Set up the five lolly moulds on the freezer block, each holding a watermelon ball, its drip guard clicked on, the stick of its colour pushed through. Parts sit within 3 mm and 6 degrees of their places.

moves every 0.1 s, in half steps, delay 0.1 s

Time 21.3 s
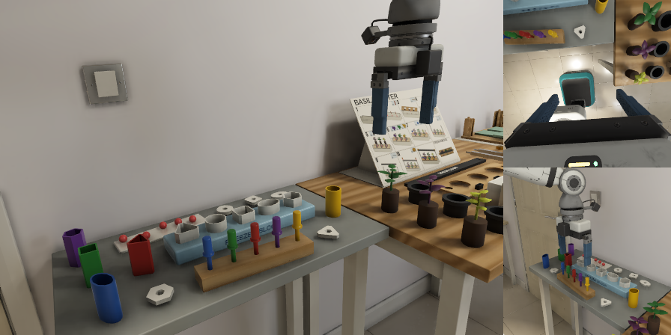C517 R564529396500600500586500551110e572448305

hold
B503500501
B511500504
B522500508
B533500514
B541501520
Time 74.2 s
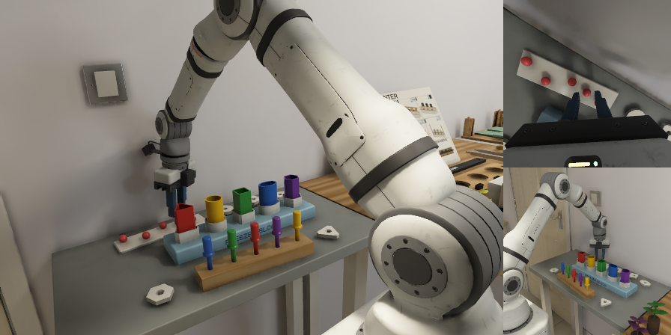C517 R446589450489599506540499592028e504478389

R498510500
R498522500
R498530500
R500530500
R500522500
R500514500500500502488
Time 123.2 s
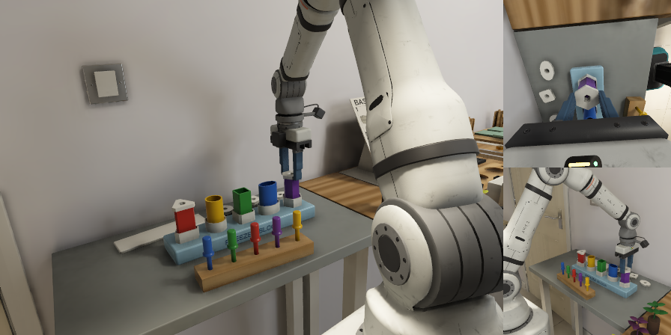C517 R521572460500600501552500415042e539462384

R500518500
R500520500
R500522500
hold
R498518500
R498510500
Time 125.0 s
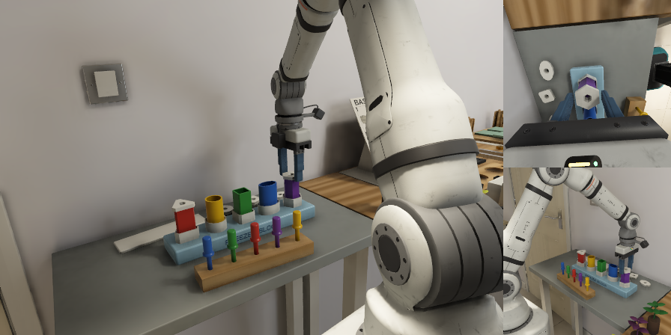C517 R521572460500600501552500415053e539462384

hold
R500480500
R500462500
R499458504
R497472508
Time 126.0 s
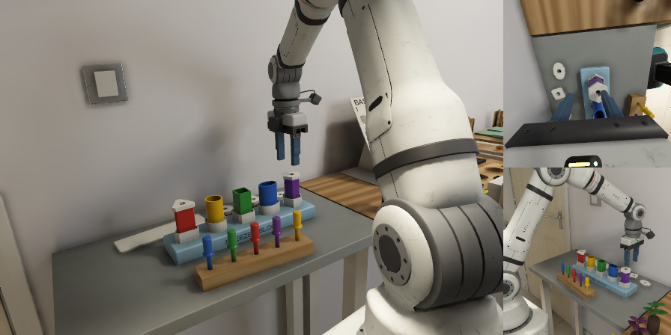C517 R519564468500600501551500414053e539462385

R481552595
R485574574500504502500
R487590558
R492592535
R496582519502502500500
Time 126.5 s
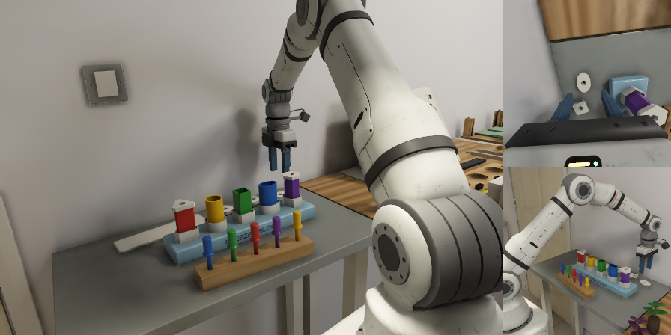C517 R515580488500600500549500413053e535479405

R499560506
R500540502
R500518500
hold
hold
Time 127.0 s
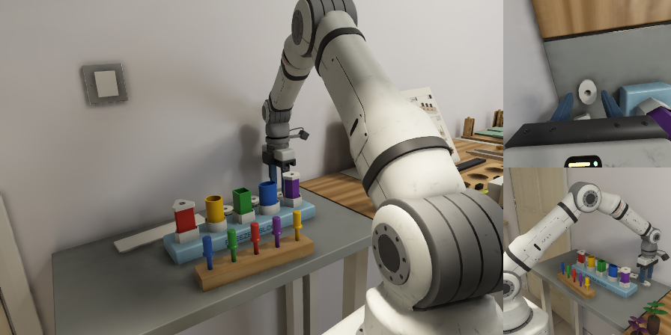C517 R515592490500600500549500413053e534486411

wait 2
R500512498
R500524498
R500528498
R502522500500502500500
R502514500
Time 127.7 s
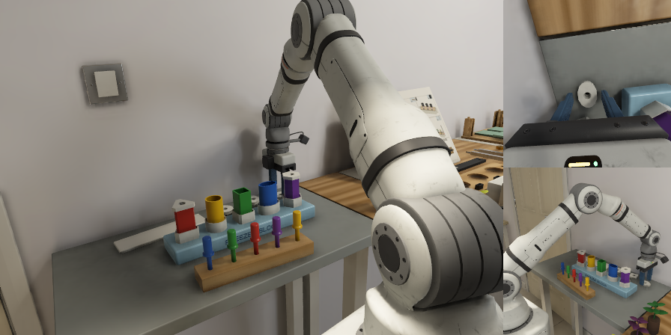C517 R515596489500600500549500413053e533487412

R500510500500500500474
R500506500
hold
hold
hold
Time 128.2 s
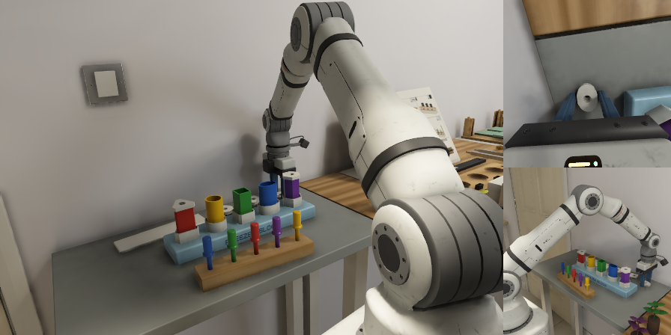C517 R515598489500600500548500412040e533488413

hold
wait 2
R500478498
R500452496
R497420488
R493402477500498500500
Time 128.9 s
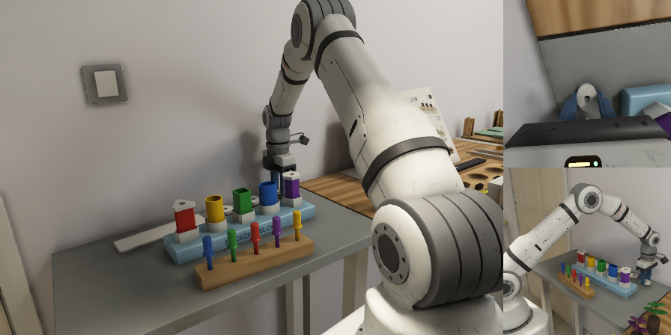C517 R515594489500600500548500412036e533486412

R489398459
R487406439500496500500
R482426420
R478444406
R475460396498498500500
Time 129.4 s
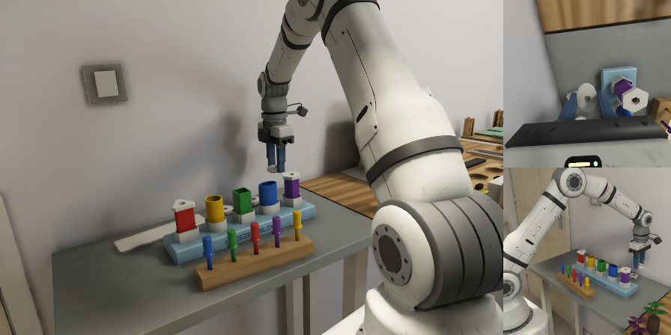C517 R512571477500600501550501413036e534471396

R475472394
R478486406498498500500
R483500426
R488508455498498500500
R493510477
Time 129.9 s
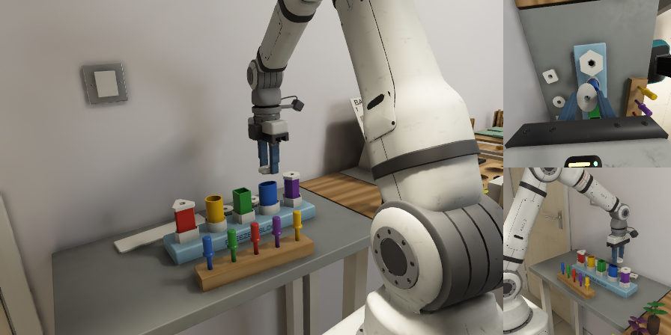C517 R507565453500600501551501414036e535459378

R497510490
R500510496
R500506498
R500504500
R500502500
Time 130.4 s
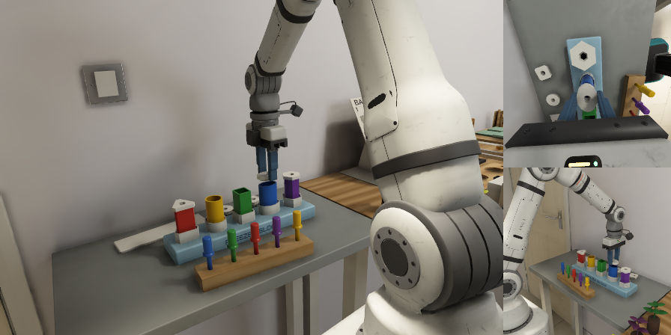C517 R506568450500600500552500415036e535459377

hold
hold
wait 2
R500508500
R500516500
R500518500
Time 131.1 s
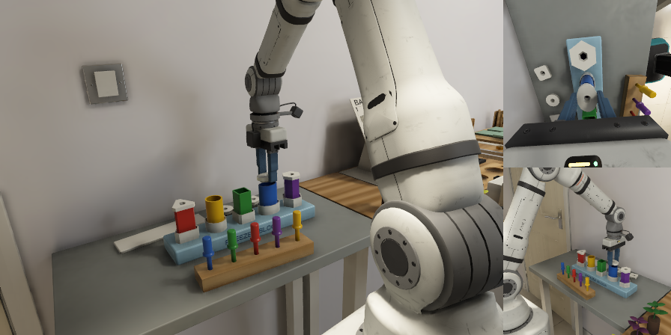C517 R506569450500600500552500415036e534459377

R500516500
R500514498
R500516500
R500516500
R500520500
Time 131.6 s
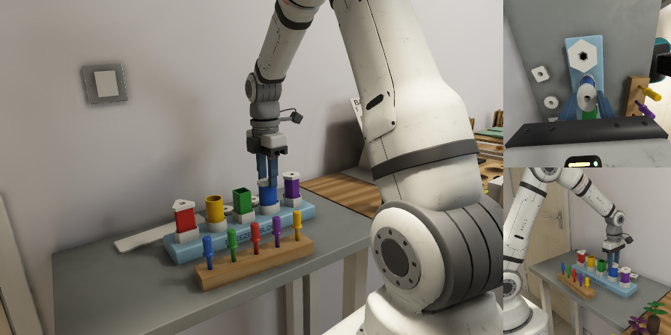C517 R506572450500600501552501415036e534460379

R500522500
R500522500
hold
R500520500
R500512500
R500504500
R500502500
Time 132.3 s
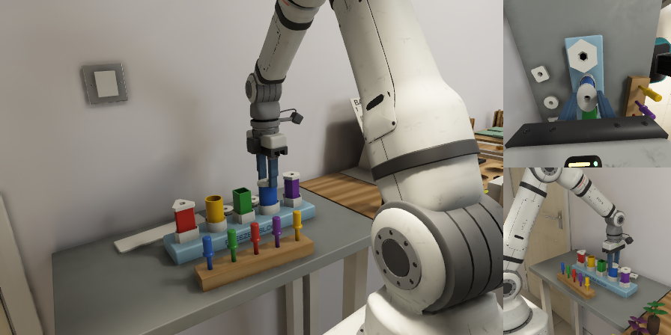C517 R506572450500600500552501415036e534460379

hold
hold
R500502500500500500511
hold
hold
hold
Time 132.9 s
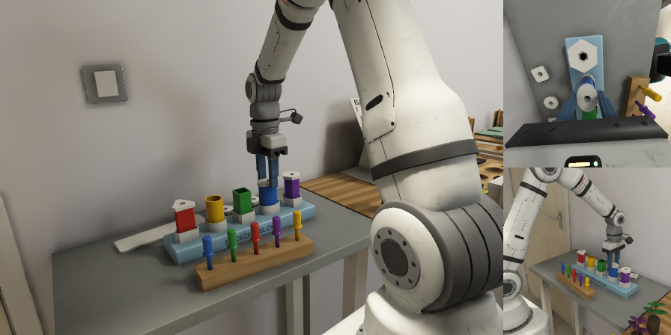C517 R506572450500600500552500415045e534460379

hold
hold
R500478500
R500460500
R500460502
R499474506502498498500
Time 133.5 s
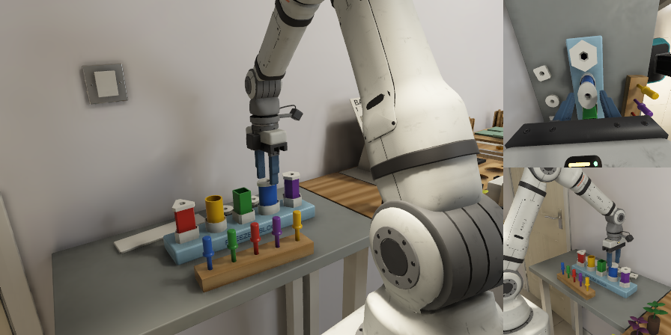C517 R506568450500600500552500415047e534459377

R496486513
R493492521501496496500
R485506546505492491500
R475520576508488487500
R469536594512484482500
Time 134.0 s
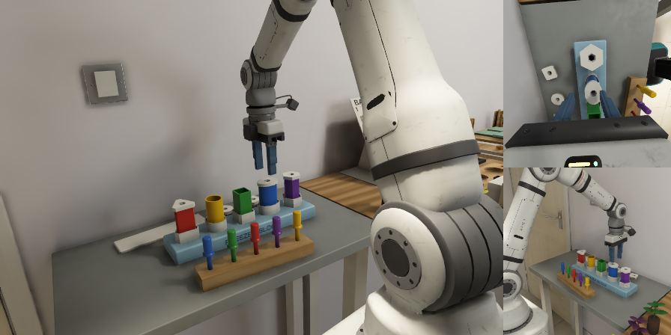C517 R504565455503600502555500416047e533460379

R470548598514482480500
R473562592516482480500
R474574582518482482500
R481580561516484486500
R489576540513486488500
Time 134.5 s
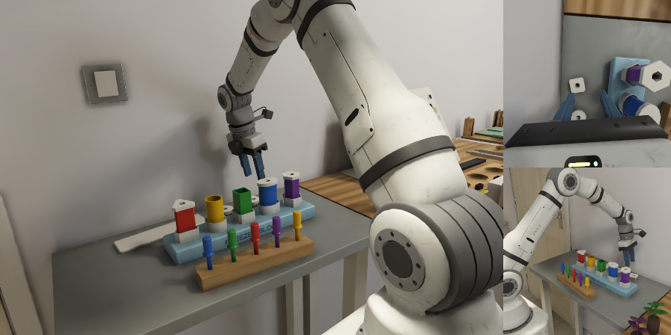C517 R497578478518597515566500425047e522475396

R496558519509490491500
R499538508507494495500
R500518500
R502508498
hold
